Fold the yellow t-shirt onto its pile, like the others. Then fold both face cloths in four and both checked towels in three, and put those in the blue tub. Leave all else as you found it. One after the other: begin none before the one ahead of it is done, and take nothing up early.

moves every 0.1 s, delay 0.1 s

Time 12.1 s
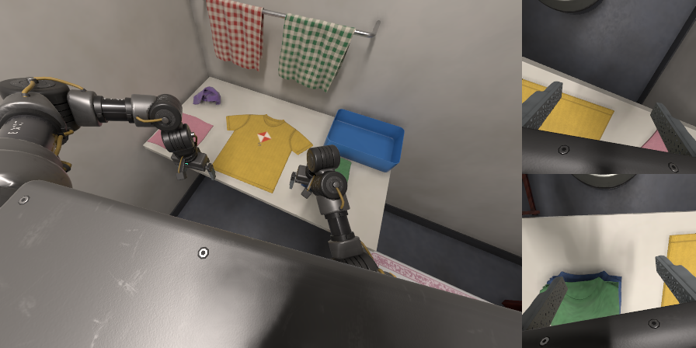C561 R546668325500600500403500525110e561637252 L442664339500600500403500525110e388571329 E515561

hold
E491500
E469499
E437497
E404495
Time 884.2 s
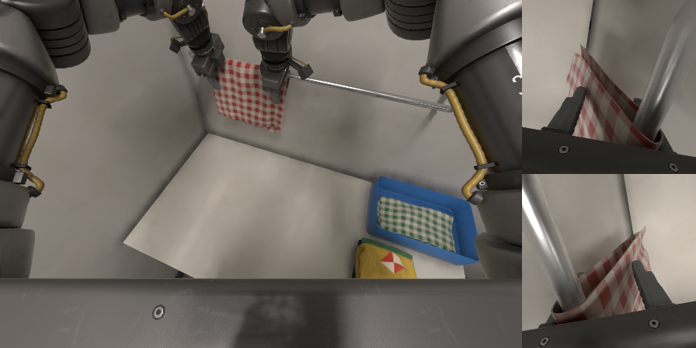C556 R517592390515591538466541415056e548510321 L467592409515591539534458584056e429521326 E500556

hold
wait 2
R499500499
R499501499 L500500499
R499501499 L500502499
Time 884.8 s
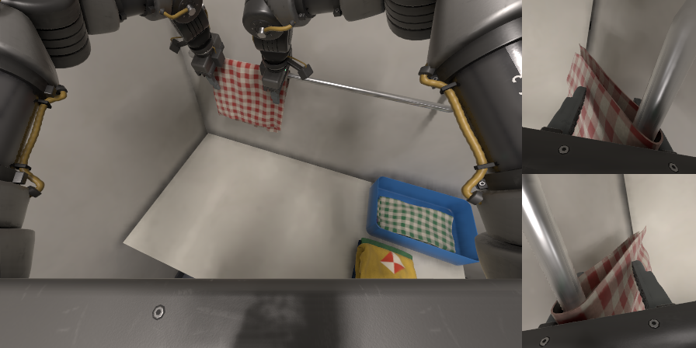C556 R517592390515591538466541415056e548511321 L467592409515591539534458584056e429521326 E500556

R500502499 L500502499
R500503499 L500502500
L499502500500500500497
R499500499501500500497 L499501499500500500496
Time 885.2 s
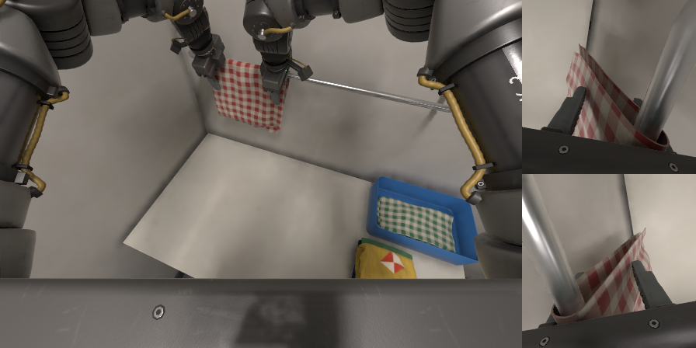C556 R517593390515591539466541415056e548511321 L468593410515591539534458584056e430522326 E500556

R499500499501500500496 L499499498501500500509
R499500498500500500509 L499500498
hold
hold
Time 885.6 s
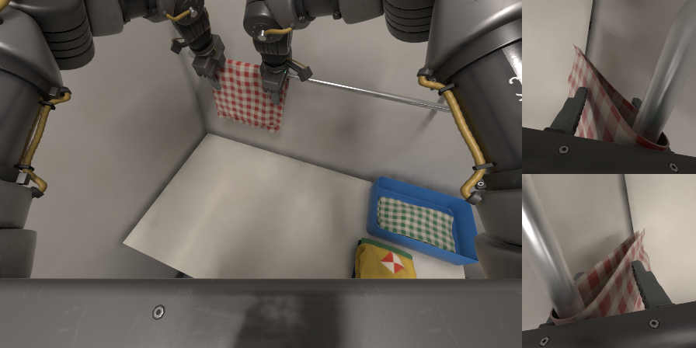C556 R517593390515591539466541415056e548511321 L468593410515591539534458584055e430522326 E500556

hold
R499499498501500499500
R499499498501500499490
R499499498501500500509 L499499498
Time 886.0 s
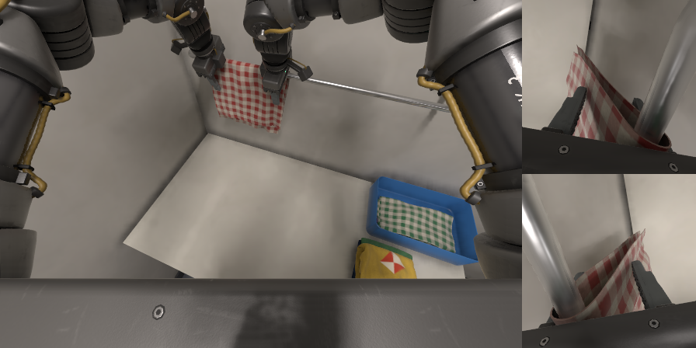C556 R517593390515591539466541415055e548511321 L468593410515591539534458584055e430522326 E500556

R499499498501500500490
R499499498500500500497
hold
R498499496502500499503
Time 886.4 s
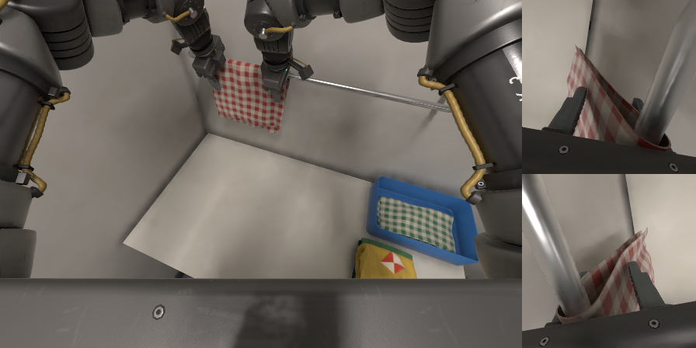C556 R517593390515591538466540415053e548511321 L468593409515591539534458584055e429522326 E500556

hold
hold
R499499498
hold
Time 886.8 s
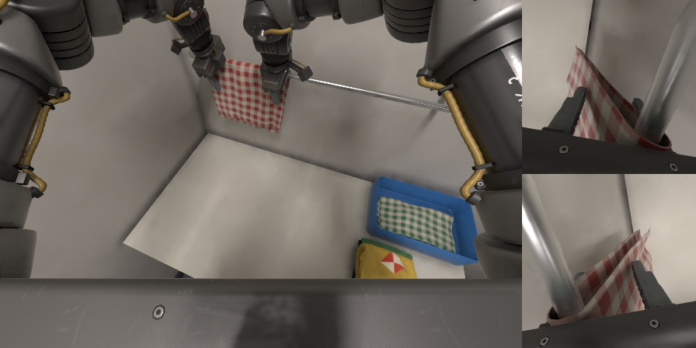C556 R517593390515591539466542415056e548511321 L468593410515591539534458584055e430522326 E500556

R499499498500500500497 L499499498500500500497
L499499499500500500496
R500498500501500500494 L500498500501500499505
R500498501 L500498500
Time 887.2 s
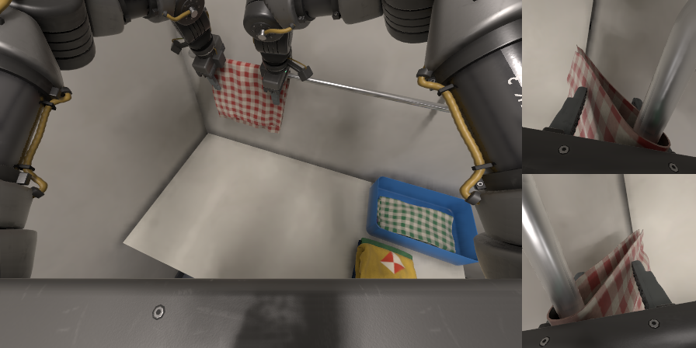C556 R517593390515591538466541415050e548511321 L468593410515591538534459585051e430522326 E500556

R500497501501500499496 L500497501501500499495
R500496503501500499500 L501496503
R501496504501500499494 L501497503501500500495
R502495505e500504501 L502496505
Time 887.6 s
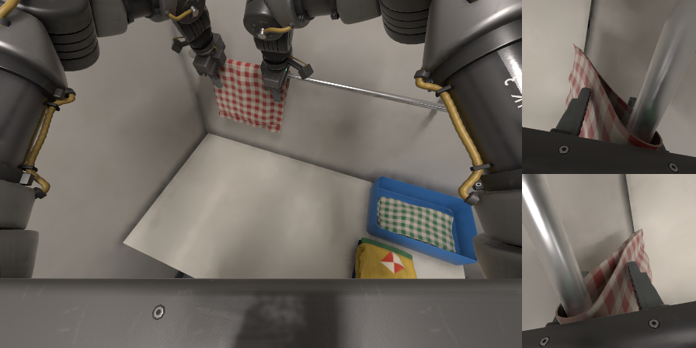C556 R518592392515591539467542415041e547512321 L468592411516591539533458584041e433522327 E500556

R502496505501500500496e502505502 L503497505501500500495
R503497506501500500495e501504502 L502497506
R503497505501500500497 L502497506
R502498504 L502497504
